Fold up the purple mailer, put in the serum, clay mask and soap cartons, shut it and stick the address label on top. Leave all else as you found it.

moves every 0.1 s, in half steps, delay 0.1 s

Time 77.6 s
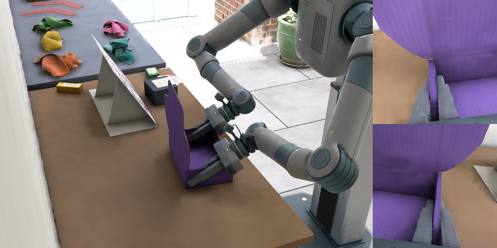C531 R493730602416549479475500597009e513678690 L500730543417551478475501597010e591672484

hold
L508544496498498510500e510524512
L508536496500498506500e506514508
L508528496502498500500
L506516496500498498500
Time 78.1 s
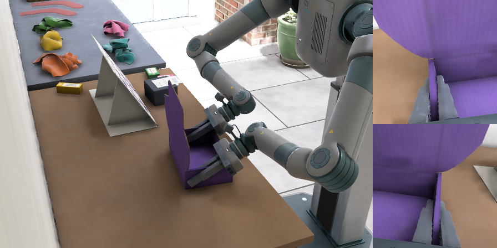C531 R493730602416549479475500597009e513678690 L500731543418553479475500597010e590671484

L502508496
hold
L500504498498500508500
hold
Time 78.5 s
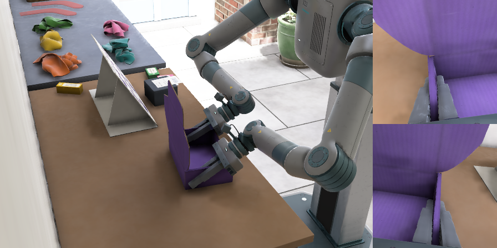C531 R492730602416549478475500597009e513678690 L501732543421557479475500597009e589670483

hold
R500500502500500498510 L500504498498500508490
R500500502500500498508
hold
hold
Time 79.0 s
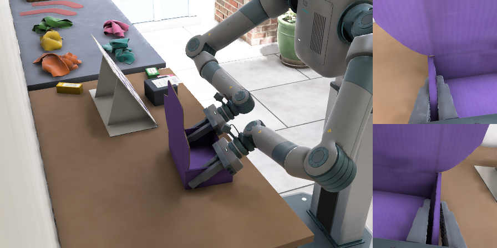C531 R492731602416550478475500597017e513677690 L501732543421557479474500597009e589670483

R502496500
R502482500
R500470498
R480484494502500492500
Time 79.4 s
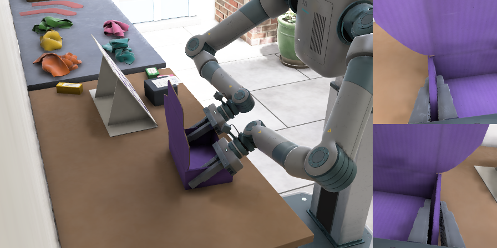C531 R492728601416550478475500597017e512677690 L501732543421557480474499597009e590670483

R462508491506500484500e480474500
R462518491506500484500e482476500
R478512495
hold
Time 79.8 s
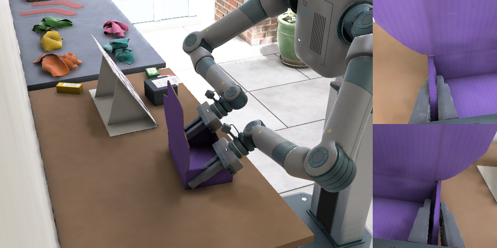C531 R487729600420557479474500597017e510674691 L501732543421557479474500597009e589671483

R500500502500502500483
hold
hold
hold
hold
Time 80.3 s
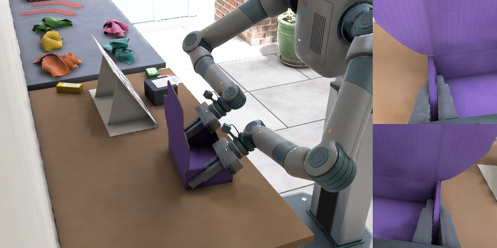C531 R487730600421557479475500597008e510673691 L501732543421557479474500597009e589670483

hold
R500508500498500502508
R500516500498500504500
R500522500498500508500
R500528502498500510508
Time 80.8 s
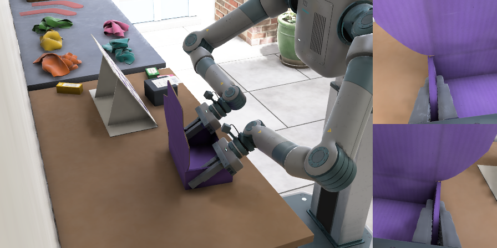C531 R487730600420556479475500597009e510673691 L501732543421557479474500597009e589670483

R500528502496500512500
R500528500494500518500
R498528502495500522500
R498532502495500526508
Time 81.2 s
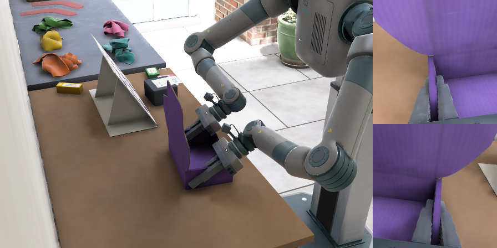C531 R487732600420556479475500597010e511675691 L501732543421557479474500597009e589670483

R498534502e522534487
R498536502493500528500e524534487
R500540504
R500544504
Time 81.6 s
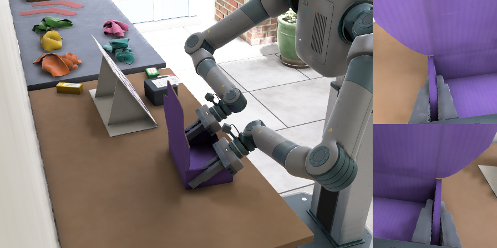C531 R487731599419554478474501597010e511675691 L501732543421557479474500596009e589670483

hold
hold
R502538506498502516500
R502530506500502512500
R502522506500502506500
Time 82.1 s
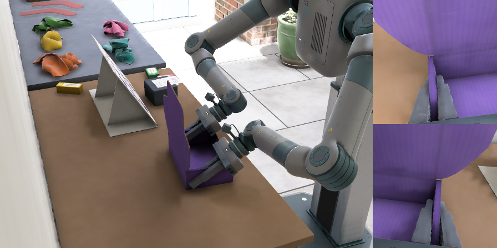C531 R487732600420555478474500597010e511675691 L501732543421557479474500596009e589670483

R500510504500502504500
R498504502
R498504502498500508500
hold
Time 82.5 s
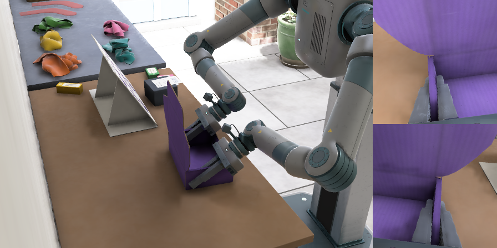C531 R487732600421557479474500597010e511674691 L501732543421557479474500597009e589671483

hold
hold
R498502502500502506510 L498502498498502506510
R498500502500502504512 L498498498498502504513
R498488502500500502500 L498488500498502502500
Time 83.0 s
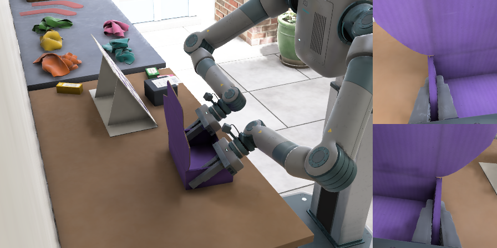C531 R487732600421557479474500597017e511674691 L501732543421557479474500597013e589670483

R500480500500500502500e492488498 L500478498
R500478500 L500478500500500502500
hold
hold
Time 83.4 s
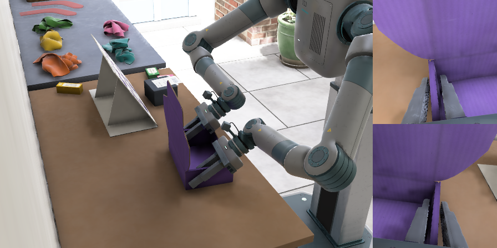C531 R487729600421557479475500597022e510673691 L501729542421557479474500597022e589669483

R502498502500500500500
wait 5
L502500500
R502498502
hold
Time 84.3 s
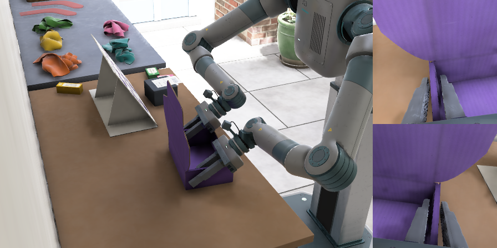C531 R487729600421557479475500597022e510673691 L501729542421557479474500597022e589669483

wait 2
R508484504504500484500 L508482502504500484500
R516468506507500470500 L516466504507500468500
R522452507511500458500e466446505 L520450508511500458500e457428479
R526450507513500454500e464440501 L524448509513500454500
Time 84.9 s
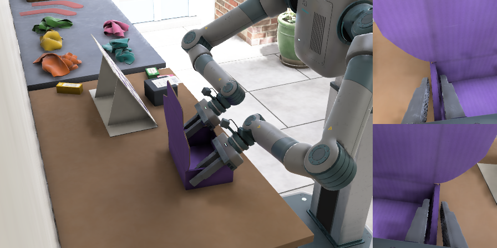C531 R488726600427566481475500597022e507668692 L502726542427566481474500597022e586663480

R526448507513498454500e466438499 L526448509513500454500
R528446507513498452500e470442499 L528446507513500452500
R528446507513498452500e472444497 L528446509513500452500
R526442511511500454504e474444501 L526446509511498454500
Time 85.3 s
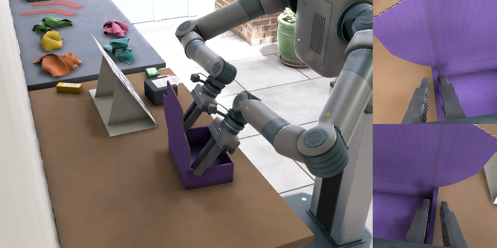C531 R492718601445582486474500597022e503660692 L506719543445582485474500597022e581653478

R517428532507506466500 L520460508509498468500
R505412556504514480504
R494400574502518488500 L506494504502500494500
R482396578500518492503
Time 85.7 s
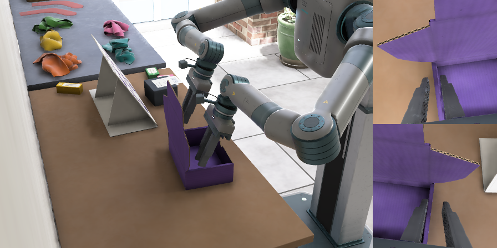C531 R495707606464593491477501597029e499651694 L509712544463592490474500596022e576645478

R464398573500518492500e490414562
R448404567500518494503e489400560
R431406560502520494500e491404552
R423412554502518494503e499428544
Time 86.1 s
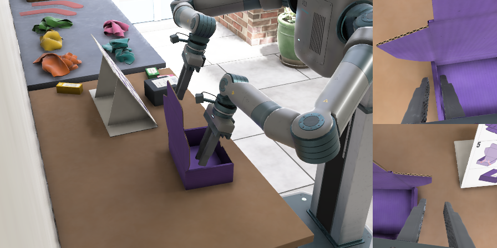C531 R489689618468594494487502599035e497638705 L509712545464593490474500596022e576644478

R413416548500518492500e501440532
R407422544500516494504 L502498500
R403426542500516494500
R401426542500516496503
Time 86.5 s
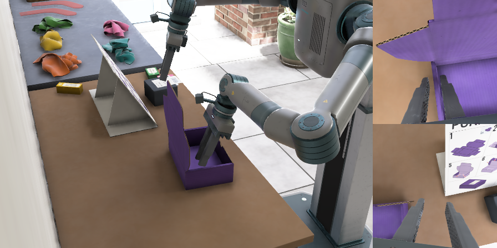C531 R475675627471596498498502600042e497626712 L509712545464593490474500596022e576645478

R399432540500516496500
R395440541500518496503
R389448539500518496500
R385458539502518494503
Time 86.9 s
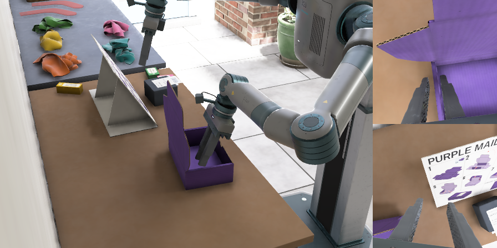C531 R457664634475597500508502600048e497619713 L509712545464593490474500596022e576645478

R383468537502516496500
R381476535502516496503e483474452
R379482533500518496500e485472442
R379486533500518496503
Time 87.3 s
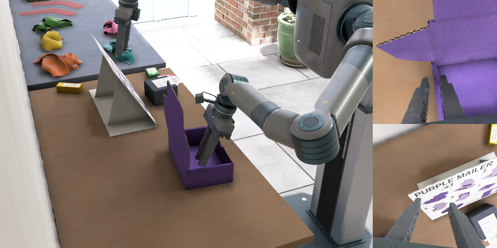C531 R437658640479598503518501598054e495614708 L509712545464593490474500596022e576645478

R385492531500516498500
R391494529502514498500
R417496522502512500500
R452496513
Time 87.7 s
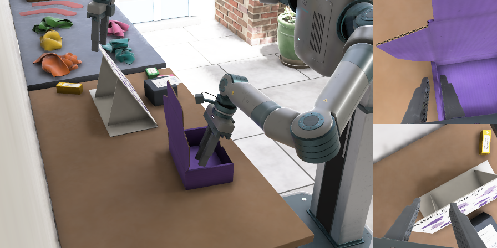C531 R416656646484599504527501596057e492609696 L509712545464593490474500596022e576644478

hold
hold
hold
hold
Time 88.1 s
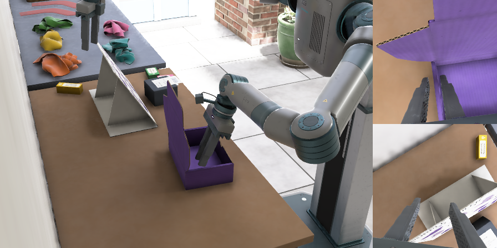C531 R410655647484599505531500595057e491607690 L509712545464593490474500596022e576644478

hold
hold
R506498498
hold
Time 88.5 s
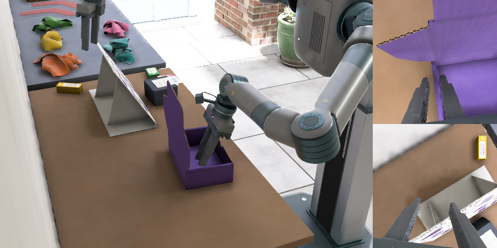C531 R410656647483598505531500595057e491608690 L509712545464593490474500596022e576644478

hold
hold
Re500498488 Le498506500
R502500500 L502496500
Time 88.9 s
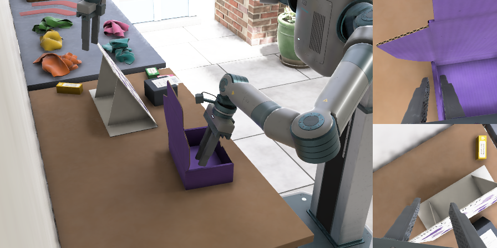C531 R410656647483598505531500595057e491608690 L509712545464593490474500596022e576644478

Re500498490 L502492500e498500500
Re498496490 L502484500e498490502
Re498492492 L502480500e498482502
Re498490494 L502474502e498476502
